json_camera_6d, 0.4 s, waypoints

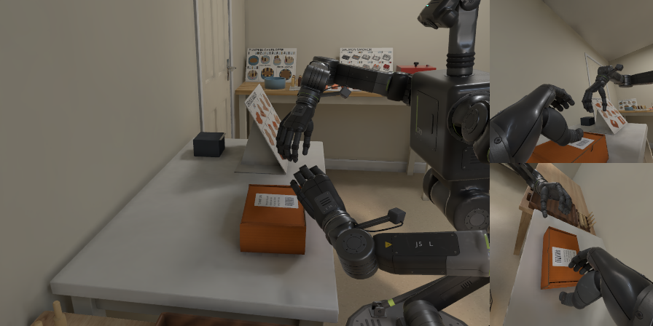R 154 -25 1086, 1 94 34, -58 28 -76, 53, tips 15 13 125, 21 81 125, 4 80 125, -13 81 122, -27 83 109. L 166 55 883, 0 -5 100, 48 88 5, 52, tips 15 -14 125, 21 -80 126, 4 -80 125, -12 -81 121, -28 -83 109. Base. Camera 1330, -1 -94 -35
{"right": {"position": [0.154, -0.025, 1.086], "rotation": [0.812, 0.195, -0.550, -0.583, 0.284, -0.761], "gripper": 0.053, "thumb": [0.015, 0.013, 0.125], "index": [0.021, 0.081, 0.125], "middle": [0.004, 0.080, 0.125], "ring": [-0.013, 0.081, 0.122], "little": [-0.027, 0.083, 0.109]}, "left": {"position": [0.166, 0.055, 0.883], "rotation": [0.880, -0.475, -0.023, 0.475, 0.879, 0.050], "gripper": 0.052, "thumb": [0.015, -0.014, 0.125], "index": [0.021, -0.080, 0.126], "middle": [0.004, -0.080, 0.125], "ring": [-0.012, -0.081, 0.121], "little": [-0.028, -0.083, 0.109]}, "base": [0.000, 0.000, 0.000]}

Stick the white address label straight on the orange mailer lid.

{"right": {"position": [0.173, -0.074, 1.124], "rotation": [0.692, 0.244, -0.680, -0.722, 0.250, -0.645], "gripper": 0.053, "thumb": [0.015, 0.013, 0.125], "index": [0.021, 0.081, 0.125], "middle": [0.004, 0.080, 0.125], "ring": [-0.012, 0.081, 0.122], "little": [-0.027, 0.083, 0.109]}, "left": {"position": [0.167, 0.054, 0.883], "rotation": [0.880, -0.474, -0.023, 0.474, 0.879, 0.050], "gripper": 0.052, "thumb": [0.015, -0.013, 0.125], "index": [0.021, -0.080, 0.126], "middle": [0.004, -0.081, 0.125], "ring": [-0.012, -0.081, 0.121], "little": [-0.028, -0.083, 0.109]}, "base": [0.000, 0.000, 0.000]}
